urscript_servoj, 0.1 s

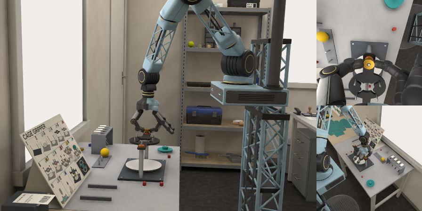R joints -46 46 -41 132 74 29 128, 516 78 159, 1 -1 -100, -100 8 -1, 22, tips 0 -25 157, 30 126 156, 0 21 160, -30 124 157. Torso joints 650. Base. Camera 515 1873 574, -3 -99 -15, -100 2 3
servoj([-0.7942, 0.8078, -0.7076, 2.3120, 1.2848, 0.5033, 2.2366])
rq_move(218)
set_thumb([0.000, -0.025, 0.157])
set_index([0.030, 0.126, 0.156])
set_middle([0.000, 0.021, 0.160])
set_ring([-0.030, 0.124, 0.157])
set_torso([0.650])
set_base([0.000, 0.000, 0.0000])

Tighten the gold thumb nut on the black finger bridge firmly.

servoj([-0.8342, 0.8349, -0.7563, 2.3092, 1.3098, 0.5458, 2.5814])
rq_move(242)
set_thumb([0.000, -0.009, 0.150])
set_middle([0.000, -0.005, 0.145])
set_ring([-0.030, 0.126, 0.155])
set_base([0.000, 0.000, -0.0004])
